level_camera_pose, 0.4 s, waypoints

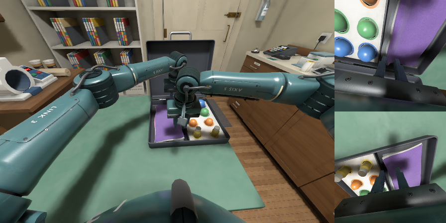R 54 340 318, -2 99 14, -100 -1 -6, 30. L 39 343 497, 0 99 14, -100 0 -7, 22. Base. Head 6 40. Camera 416, 0 65 76, 100 0 0
R513585330498599514400499494030 L510586374500599514400500493022 B500500500 E500500

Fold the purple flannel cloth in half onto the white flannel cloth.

R519574325498599511400499494044 L508572373
